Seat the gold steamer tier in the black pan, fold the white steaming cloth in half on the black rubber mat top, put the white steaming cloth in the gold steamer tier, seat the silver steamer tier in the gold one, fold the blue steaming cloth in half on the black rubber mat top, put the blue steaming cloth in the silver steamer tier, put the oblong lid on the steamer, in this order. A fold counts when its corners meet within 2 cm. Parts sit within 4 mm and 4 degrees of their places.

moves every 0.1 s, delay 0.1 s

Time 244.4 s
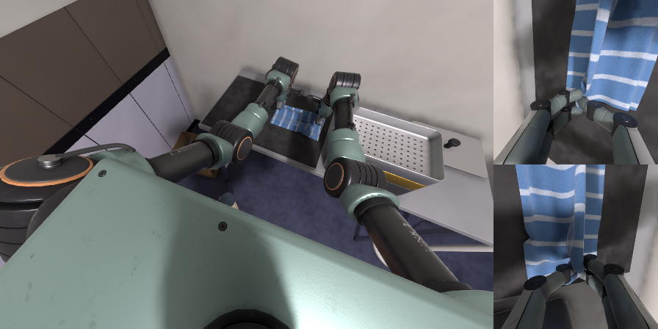C563 R579642381508595531536468588000t500496644i512503646m488505648e560589284 L540640404517589542468546417000t500511643i512501645m488505644e488592311

L500501500502500499500
R500500499
hold
hold
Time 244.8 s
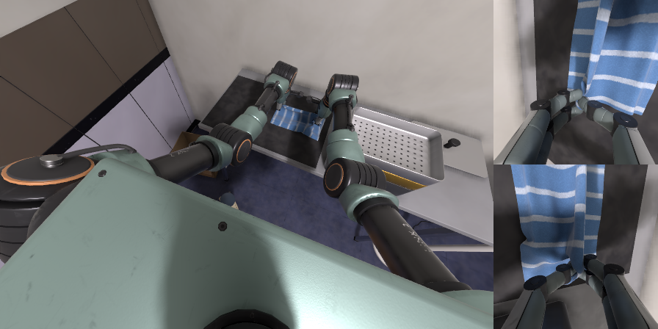C563 R579642381509595531535467588000t500496644i512503646m488505648e560589284 L540640404518588544468547418000t500511643i512501645m488505644e488592311

R500498498
hold
R500499497 L499500498500500501500
R499501497499500499500 L499502497499500501500
R499503495497501499500 L499504496497500501500
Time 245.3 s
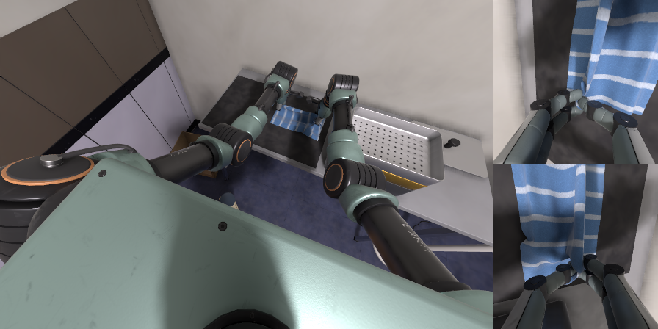C563 R579643381509595531535468588000t500496644i512503646m488505648e560589284 L540641404517589543467546418000t500511643i512501645m488505644e488592311

R498505493496501500500 L497507494495500502500
R497507491495500500500 L496508492494500503500
R496506490494500501500 L495508491494500503500
R496504492495500502500 L496506491495500502500
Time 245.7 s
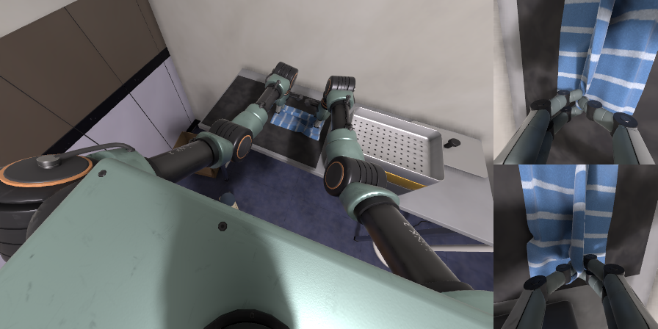C563 R578646378509597523536475590000t500496644i512503646m488505648e560587285 L539645401513593535466538414000t500511643i512501645m488505644e488589313

R498503493496500502500 L497503493496500501500
R499501495 L498501496
R499499497499500500500
hold
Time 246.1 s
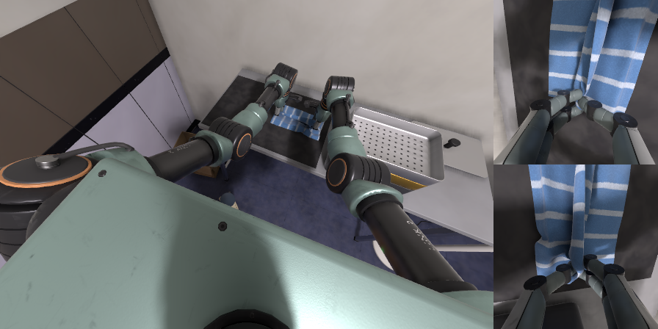C563 R578647376508598519536479591000t500496644i512503646m488505648e561586285 L539647399513594532466534413000t500511643i512501645m488505644e488589313

hold
R500499498
hold
hold
R501498498
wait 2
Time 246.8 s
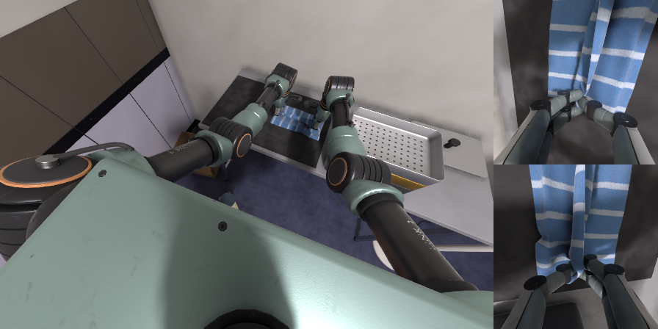C563 R578647376508598519536479591000t500496644i512503646m488505648e561585286 L539646400513594532466534413000t500511643i512501645m488505644e488589313

hold
R500501497 L499501498
R499503497 L499503498
R500504499502500500500 L500504500
R500504502503500499500 L501503503502500499500
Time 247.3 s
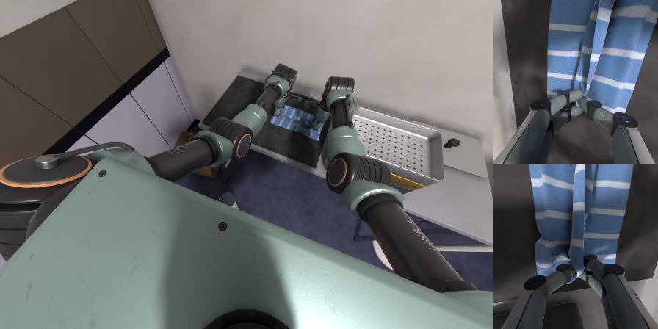C563 R578648376508598520536479591000t500496644i512503646m488505648e561586285 L539648399513594532466534413000t500511643i512501645m488505644e488589314

R502503506505500498500 L502502507504500498500
R504500509507499497500 L502501510504500497500
R505499511507500497500 L504499511505500496500
R505499511507500497500 L504499511506500496500
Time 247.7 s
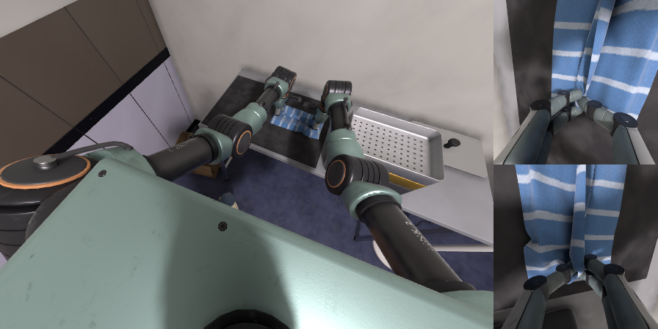C563 R579649380511596528535470589000t500496644i512503646m488505648e561587285 L540649404516592537467540414000t500511643i512501645m488505644e488587315

R504499509506500498500 L503499508505500497500
R502500504504500499500 L501498505503500498500
R501498501503500499500 L500499502
hold
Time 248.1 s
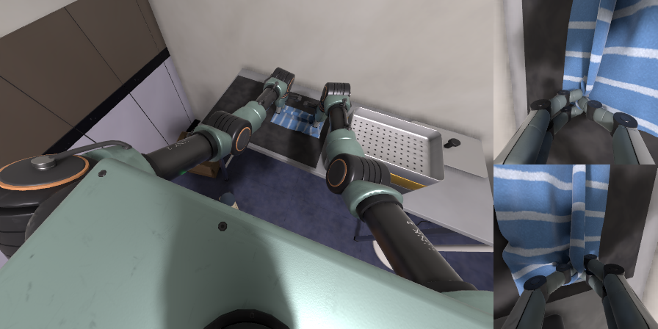C563 R581649384514593534534463586000t500496644i512503646m488505648e561587285 L542649408519589542469546417000t500511643i512501645m488505644e487585316

hold
L499498498
L499497498
R499495497499500501500 L498493496500500501500
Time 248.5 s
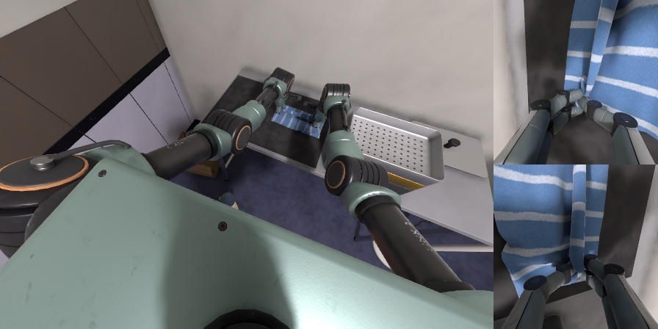C563 R581649384514593535534462586000t500496644i512503646m488505648e561587284 L542649408519589542469546417000t500511643i512501645m488505644e488585316

R498489495497500502500 L497488493499500502500
R497483491494500502500 L496481489496500503500
R496478487492500503500 L494475484494500504500
R494476483490500504500 L492471481491500505500
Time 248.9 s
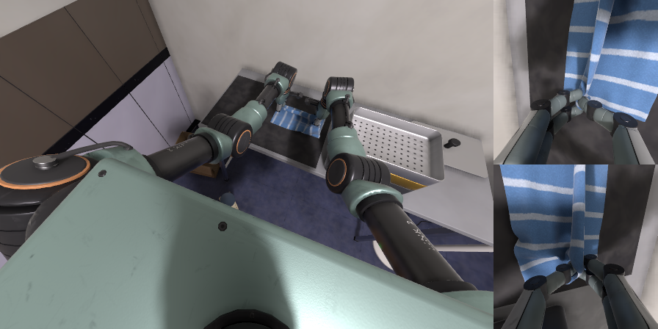C563 R580643381511596527535471589000t500496644i512503646m488505648e561585285 L540641404516591537467541415000t500511643i512501645m488505644e488588314

R492475481489500505500 L491471477488500506500
R491478479489500505500 L490473474487500506500
R491482477489500504500 L489478472487500505500
R490486476488500504500 L488483470486500505500
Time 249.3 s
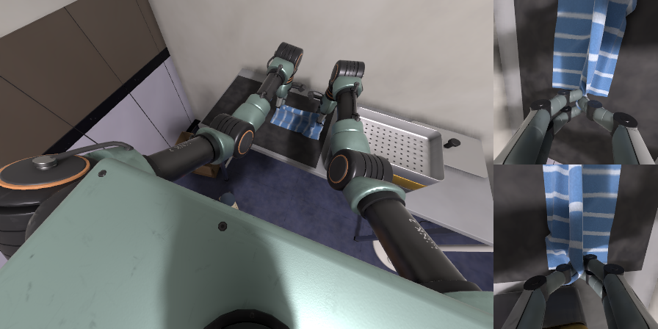C563 R576634372504599511537488592000t500496644i512503646m488505648e561584286 L536631393508598520464522409000t500511643i512501645m488505644e489587314

R490490476489500505500 L488488470486500506500
R492495478490500504500 L490494472487500505500
R493500479490500504500 L491498475489500504500
R494501484492500503500 L492501481491500504500
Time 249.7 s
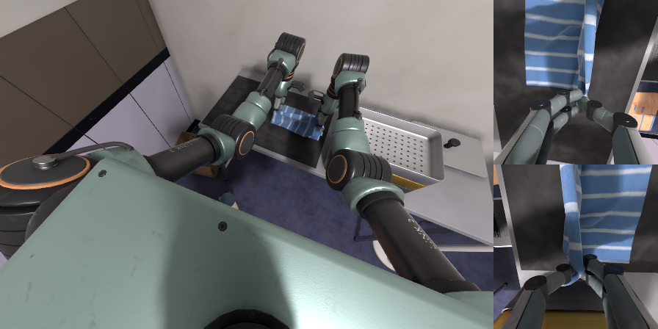C563 R572632362498600496537505593000t500497644i512503646m488505648e560584287 L531628381501600502464502407000t500511643i512501645m488505644e490587313

R496501489495500502500 L494501487494500503500
R499501497499500500500 L498502497499500501500
R502502504502500499500 L502502506503500499500
R504502510506500498500 L506503515506500497500
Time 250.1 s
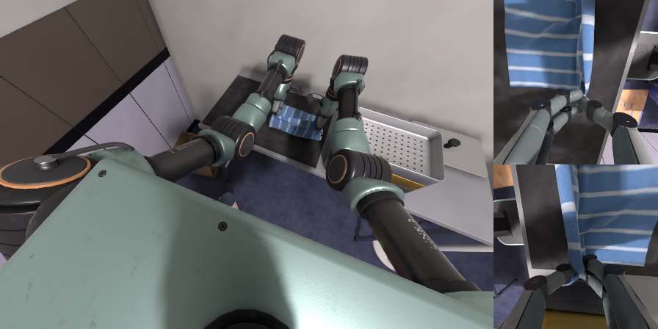C563 R572633361497600493537508593000t500497644i512503646m488505648e561583287 L531629379499600499464499407000t500511643i512501645m488505644e490587313

R506504514509500497500 L508504520509500496500
R507506516509500496500 L508506521511500496500
R507508516509500496500 L508508520511500495500
R507510516509500496500 L508510520511500495500
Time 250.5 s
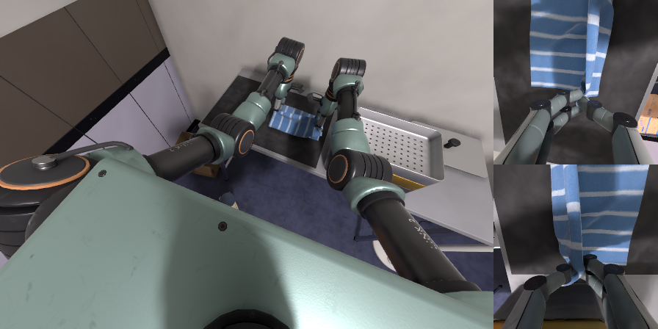C563 R575636369502600506537494593000t500497644i512503646m488505648e561584287 L534632389505599513464514408000t500511643i512502645m488505644e489587314

R506511515509500497500 L507511518511500496500
R506511514509500497500 L506512516510500496500
R505511510508500497500 L505511512508500497500t500479488
R503508507506500498500 L503509508506500498500
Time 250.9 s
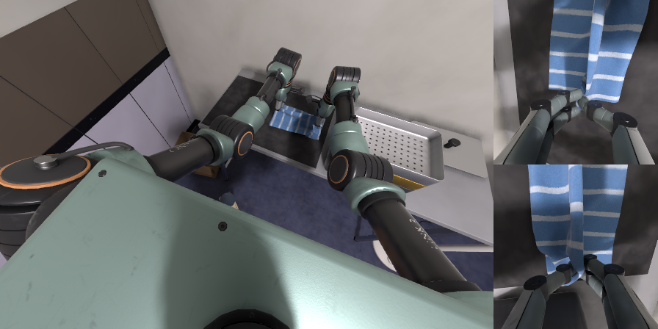C563 R577642376507598518536481591000t500497644i512503646m488505648e561585286 L537638397510596527465529411000t500511643i512502645m488505644e489588314

R501506504504500499500 L502506505504500498500
R501502501502500499500 L501502502
hold
L499498498501500500500
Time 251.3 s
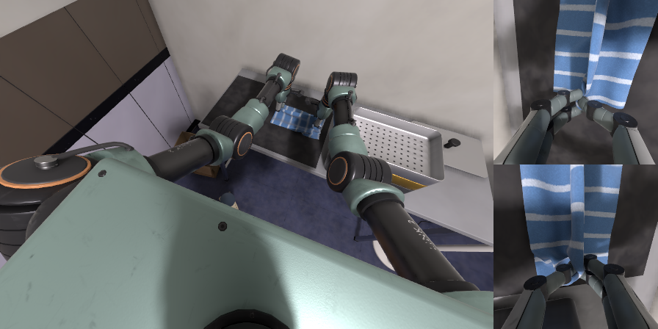C563 R578644377508597521536478591000t500497644i512503646m488505648e561585286 L538639399512595530466532412000t500511643i512502645m488505644e489588314

L499499498
hold
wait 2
R499499498 L499500498
R499501498 L499502498
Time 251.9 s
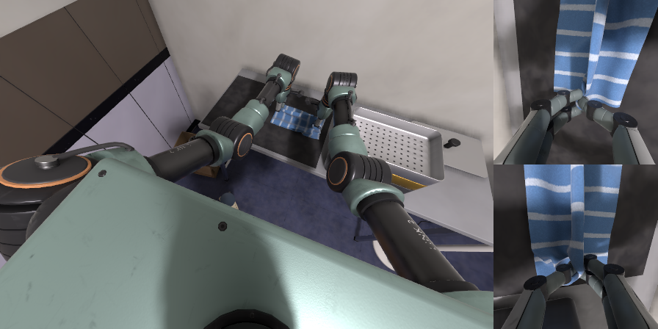C563 R578644377508597521536478591000t500497644i512503646m488505648e561585286 L538640399512594531466533412000t500511643i512502645m488505644e489589313

R499503497499500501500 L499505497499501500500
R499504496498500501500 L498507496497501501500
R498504493497500502500 L497508495496500502500
R496504490496500503500 L496509492496500502500
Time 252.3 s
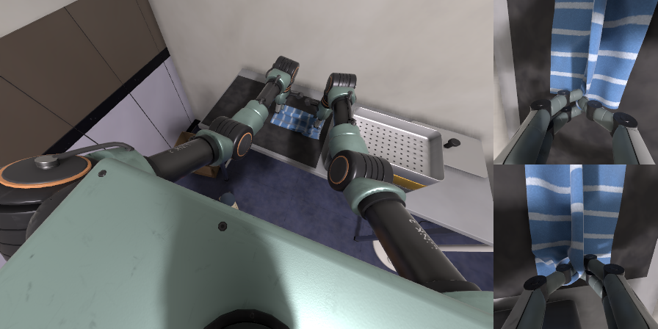C563 R578646376507598519536480591000t500497644i512503646m488505648e562584286 L538643398511596527465530411000t500511643i512502645m488505644e489587314

R496504489496500503500 L496508490495500502500
R496504488495500503500 L495507489494500502500
R496503488495500502500 L495506489493500502500
R496501489496500500500 L496505489494500503500
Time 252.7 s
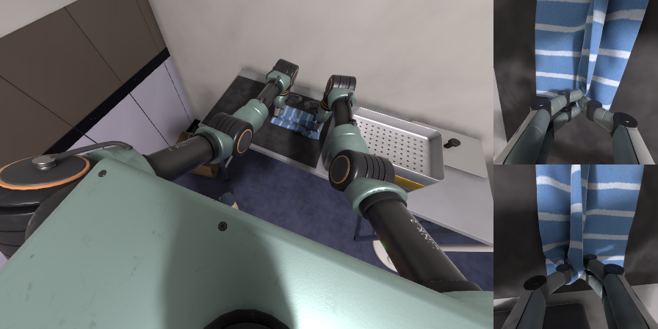C563 R576648372502599512537488592000t500497644i512503646m488505648e562584286 L536647394508598519464521409000t500511643i512502645m488505644e488586316

R496502490 L496503492495500502500
R497501493499500499500 L497501494497500501500
R499499496
hold
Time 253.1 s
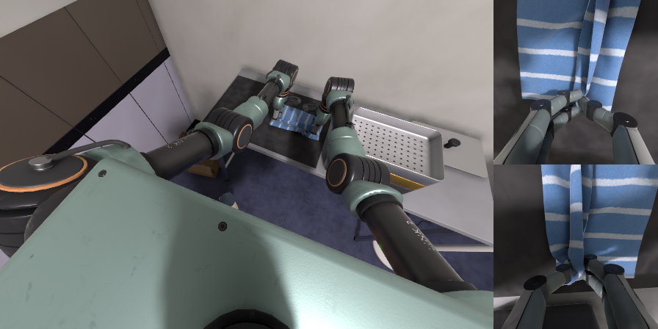C563 R575649369503600509537491593000t500497644i512503646m488505648e561586285 L535649391505599513464514408000t500511643i512502645m488505644e489584316

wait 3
Rt500521487i500485491m500480489 L499498498t500482491i500514492m500511493
R499498498t500504496i500500497m500496495 Lt500495497i500498498m500495499
R499497498t500486500i500515500m500512498 L499497498t500508502i500481501m500480502
R499497498t500480501i500519501m500517499 Lt500512503i500477502m500474503
